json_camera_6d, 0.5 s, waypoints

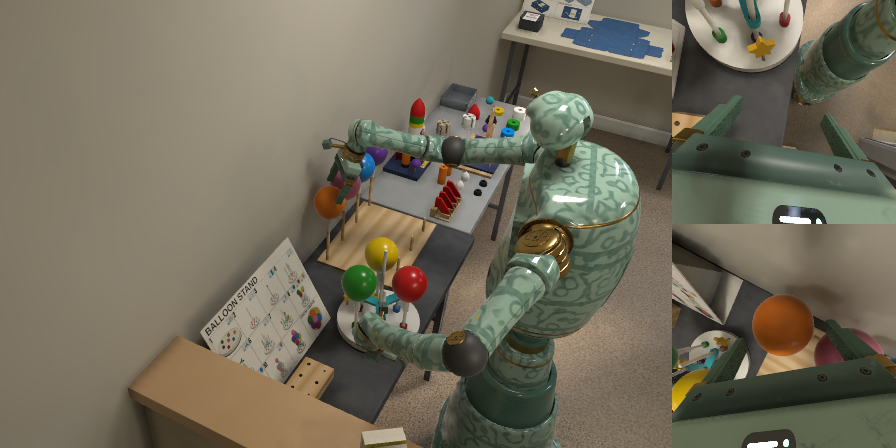R -3 -109 2058, -40 76 51, -22 -62 75, 110. L 127 340 1755, 21 42 88, 87 33 -36, 110. Base. Camera 1497, 4 -78 -62
{"right": {"position": [-0.003, -0.109, 2.058], "rotation": [-0.891, -0.188, -0.412, -0.216, -0.623, 0.751], "gripper": 0.110}, "left": {"position": [0.127, 0.340, 1.755], "rotation": [0.442, -0.846, 0.298, 0.872, 0.327, -0.364], "gripper": 0.110}, "base": [0.000, 0.000, 0.000]}

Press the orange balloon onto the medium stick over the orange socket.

{"right": {"position": [-0.027, -0.060, 2.091], "rotation": [-0.893, -0.188, -0.408, -0.216, -0.618, 0.756], "gripper": 0.110}, "left": {"position": [0.128, 0.340, 1.755], "rotation": [0.442, -0.846, 0.298, 0.872, 0.327, -0.364], "gripper": 0.110}, "base": [0.000, 0.000, 0.000]}
